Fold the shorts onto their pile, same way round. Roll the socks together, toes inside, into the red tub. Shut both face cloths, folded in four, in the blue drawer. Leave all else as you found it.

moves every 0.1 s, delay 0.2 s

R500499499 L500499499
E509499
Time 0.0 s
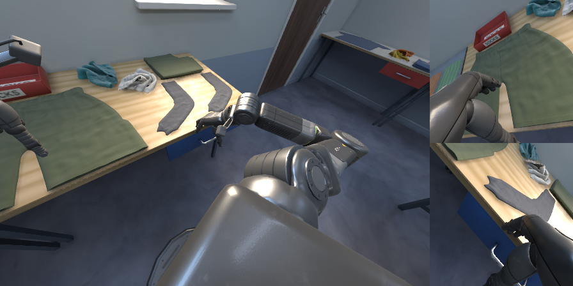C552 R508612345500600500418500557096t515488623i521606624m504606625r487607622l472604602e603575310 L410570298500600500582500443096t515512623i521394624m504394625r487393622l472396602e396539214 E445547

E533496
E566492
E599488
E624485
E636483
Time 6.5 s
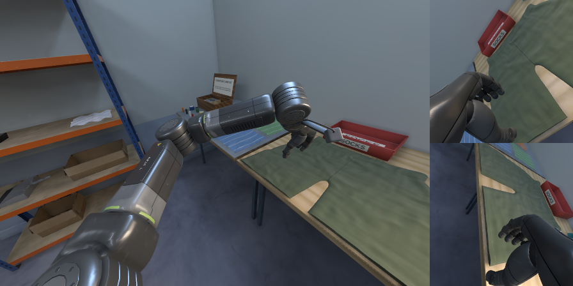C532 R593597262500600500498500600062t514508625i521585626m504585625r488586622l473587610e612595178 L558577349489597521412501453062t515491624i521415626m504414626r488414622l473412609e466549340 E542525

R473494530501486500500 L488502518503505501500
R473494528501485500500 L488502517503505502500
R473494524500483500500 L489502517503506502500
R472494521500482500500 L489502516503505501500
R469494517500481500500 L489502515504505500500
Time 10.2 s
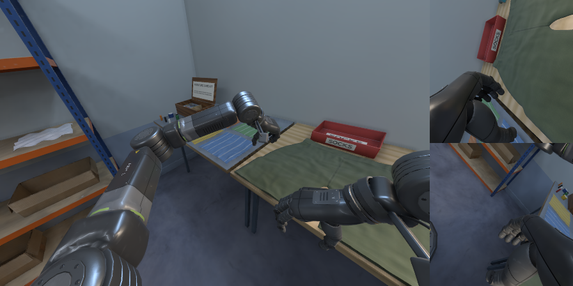C532 R539589290501600500416501555062t514508625i521585626m504585625r488586622l473587610e600588232 L541582375492591541402500480062t515491624i521415626m504414626r488414622l473412609e446555338 E542525

B517562451
B518565449
B519565449
B519565448
B519565447
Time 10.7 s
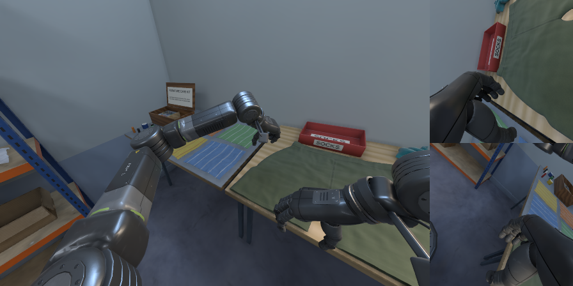C532 R539589289501600500416501555062t514508625i521585626m504585625r488586622l473587610e601588232 L541582375492591541402500480062t515491624i521415626m504414626r488414622l473412609e446555337 E542525

B519565448
B518564450
B518563451
B517561451
B517558453
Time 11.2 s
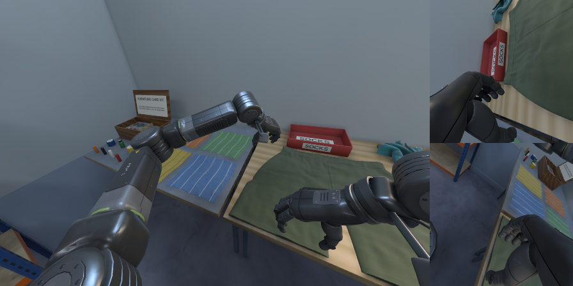C532 R539589289501600500416501555062t514508625i521585626m504585625r488586622l473587610e601588231 L541582374492591541402500480062t515491624i521415626m504414626r488414622l473412609e446555337 E542525

B516556455
B515552459
B513548462
B511544466
B510539469
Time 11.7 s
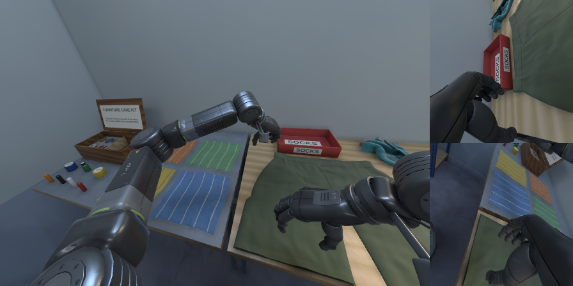C532 R539589289501600500416501555062t514508625i521585626m504585625r488586622l473587610e601588231 L541582374492591541402500480062t515491624i521415626m504414626r488414622l473412609e446555337 E542525

B509534473
B507528478
B506522483
B504516487
B502510492
